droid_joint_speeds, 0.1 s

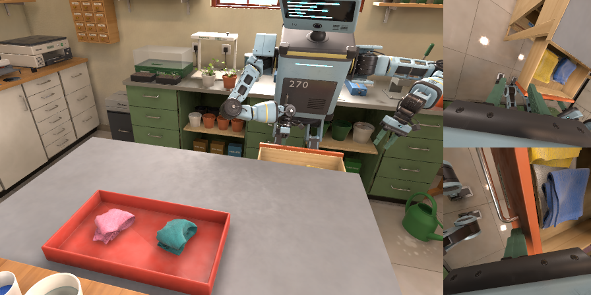R joints 72 26 -115 134 15 -99 26, 233 -88 736, 37 1 -93, 93 -1 37, 0. L joints 123 93 -119 133 -92 57 -133, 334 339 884, 13 -35 -93, 16 -92 36, 46. Torso joints 436. Base. Camera 1544 -145 1476, -85 -18 -50, -22 98 2

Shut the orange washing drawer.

[0.11, 0.04, 0.07, -0.13, -0.04, 0.12, -0.11, 1.00, 0.00, 0.00, 0.00, -0.01, 0.00, 0.00, 0.00, 0.58, 0.000, 0.000, 0.000, 0.00]
